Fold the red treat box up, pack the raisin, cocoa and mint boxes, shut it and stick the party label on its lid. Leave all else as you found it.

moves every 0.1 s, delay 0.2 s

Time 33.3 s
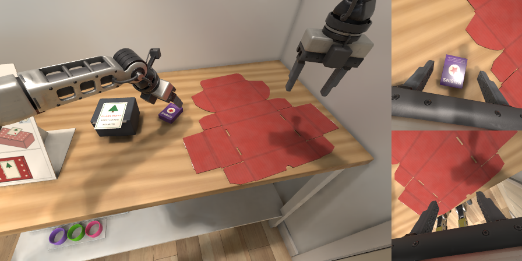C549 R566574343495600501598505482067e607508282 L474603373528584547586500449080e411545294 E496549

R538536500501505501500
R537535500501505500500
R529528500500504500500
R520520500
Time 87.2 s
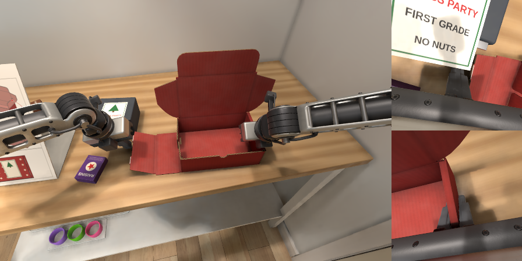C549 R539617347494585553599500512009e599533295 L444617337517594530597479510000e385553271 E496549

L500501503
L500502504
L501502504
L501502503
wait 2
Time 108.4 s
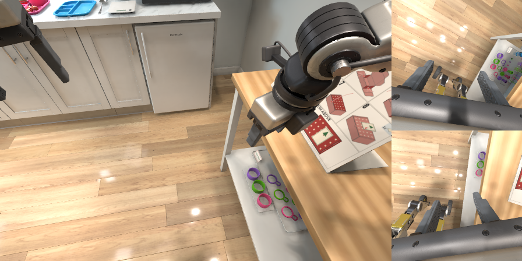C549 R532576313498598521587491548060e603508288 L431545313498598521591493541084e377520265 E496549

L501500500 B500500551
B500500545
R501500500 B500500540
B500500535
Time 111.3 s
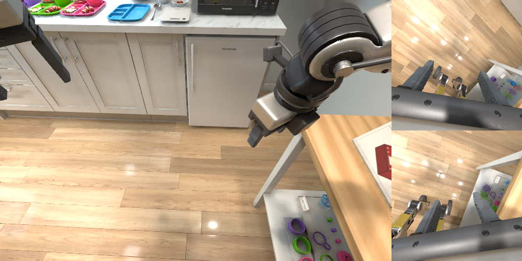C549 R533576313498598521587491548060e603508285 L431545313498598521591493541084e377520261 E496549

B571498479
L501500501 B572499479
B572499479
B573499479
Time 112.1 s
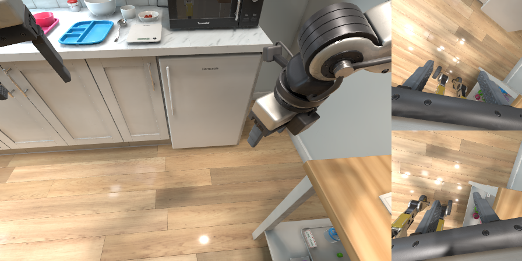C549 R533576313498598521587491548060e603508287 L431545313498598521591493541084e377520265 E496549

B572499479
B571499479
B569499480
B567499480
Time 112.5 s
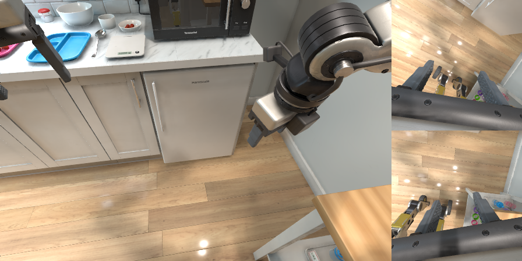C549 R533576313498598521587491548060e603508288 L431545313498598521591493541084e377520265 E496549

B564499481
L500500499 B561499482
B558499483
B555499484
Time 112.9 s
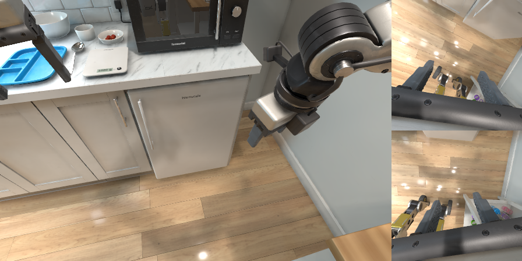C549 R533576313498598521587491548060e603508285 L431545313498598521591493541084e377520261 E496549

B551499485
B547499486
B543499487
B538500489
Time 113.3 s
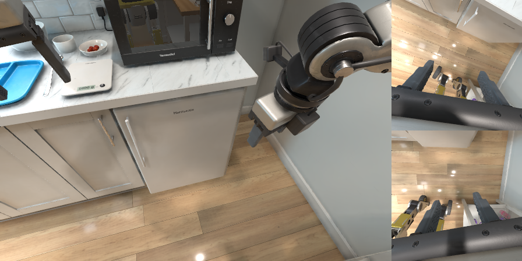C549 R533576313498598521587491548060e603508285 L431545313498598521591493541084e377520262 E496549

B533500490
B529500492
B524500493
B519500494
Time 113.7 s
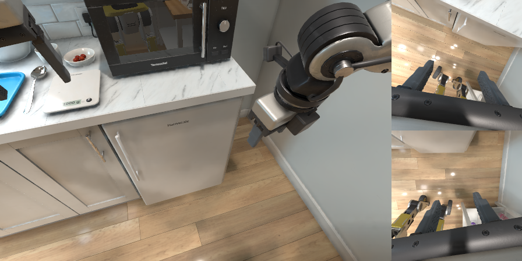C549 R533576313498598521587491548060e603508286 L431545313498598521591493541084e377520263 E496549

B514500496
B508500498
hold
hold
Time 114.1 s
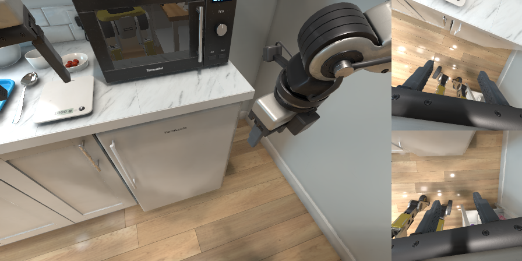C549 R533576313498598521587491548060e603508287 L431545313498598521591493541084e377520265 E496549

hold
hold
hold
R502491501 L512498508502501500500e507492509
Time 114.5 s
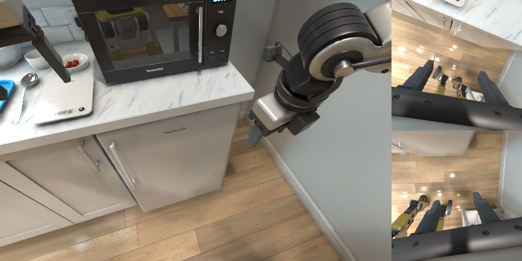C549 R533576313498598521587491548060e603508288 L431545313498598521591493541084e377520265 E496549

R504481502501500500500 L525495516503503501500e515486520
R507473503502500500500 L537493524505504502500e524485530
R508469503502500500500 L544493530506505502500
R508466504502500500500 L546492531507506502500
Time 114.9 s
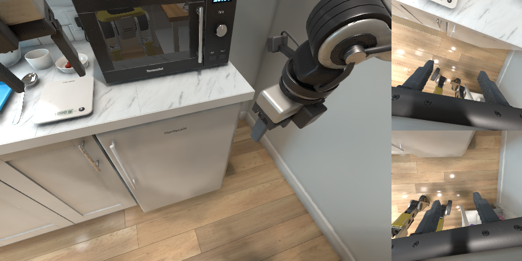C549 R534571314498598522587491548060e604507286 L438544318498597524592493538084e380517269 E496549

R509465504502500500500 L547491531507505502500
R509465504502500500500 L547491531507505502500
R508467504502500500500 L545492530507505502500
R506473503502500500500e502491491 L537493525506505501500
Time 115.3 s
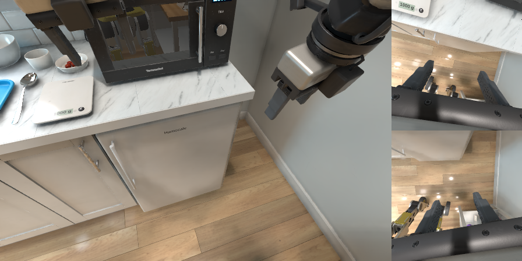C549 R538556315498597525587489548060e607504281 L459540331497594533595493530084e395512285 E496549

R504481502 L526495518504503501500
R502490501 L513497509
L504499503501501500500
hold
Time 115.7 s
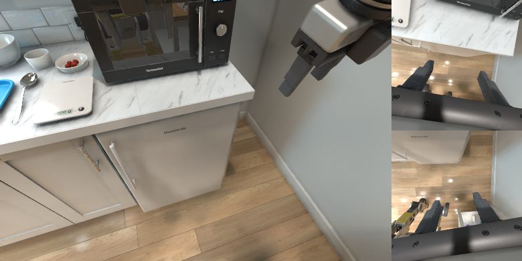C549 R540545316498596527587489548060e608500277 L473538341496592540597494524084e411508294 E496549

hold
hold
hold
R500501500
hold
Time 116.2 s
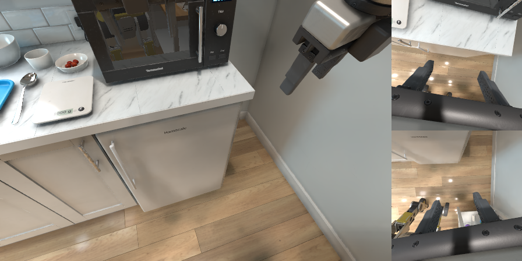C549 R540545316498596527587488548060e609500277 L473538341497591540597493523084e411508294 E496549

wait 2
B501500498
B505500491
B511500482
B518500472
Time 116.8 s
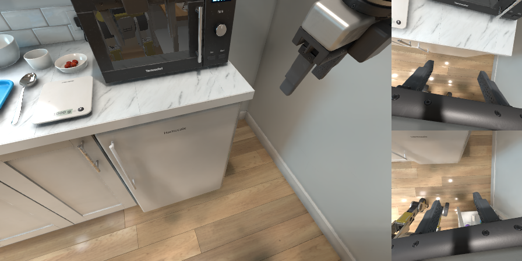C549 R540545316498596527587488548060e608500277 L473537341497591540597493523084e410508293 E496549

R501501501 L501501502 B524499463
R501500500 B529499454
L502500501 B533498446
R501500500 B537498439
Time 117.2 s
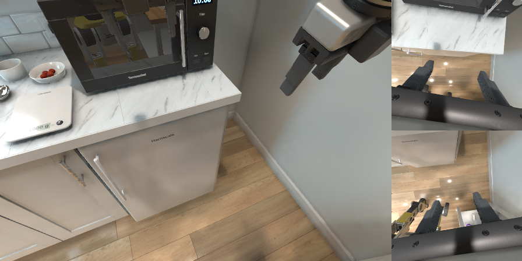C549 R540545316498596527587488548060e609500277 L473538341497591540597493523084e411508294 E496549

L501500500 B541497434
B545497429
B547497424
B549497421
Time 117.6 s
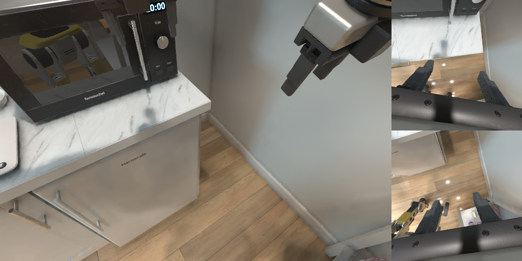C549 R541545316498596527587488548060e608500277 L473537341497591540597493523084e409508289 E496549

L501500500 B550496420
B550496420
B549496420
B548496422
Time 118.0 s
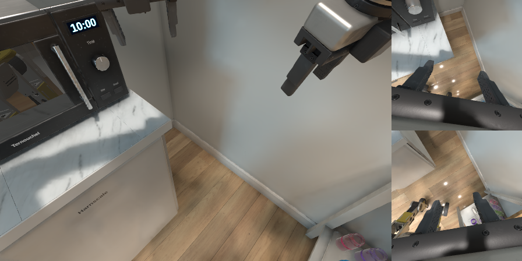C549 R541545316498596527587488548060e608500277 L474538341497592540597493523084e409508288 E496549

B546497425
B544497429
B541498435
B536498441
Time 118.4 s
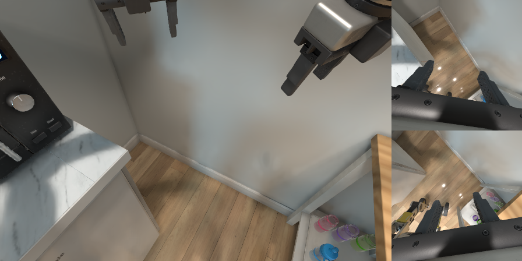C549 R541545316498596527587489548060e608500277 L474538341497592540597493523084e409508289 E496549

B532498448
B527499456
L499500499 B522499465
R499500500 B516500474
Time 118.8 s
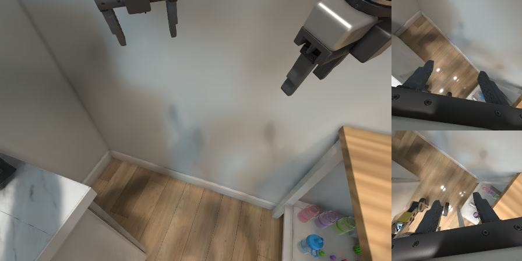C549 R541545316498596527587489548060e608500277 L473538341497592540597493523084e410508291 E496549

B510500484
L499499499 B504500493
R499499499 B501500496
B500500493
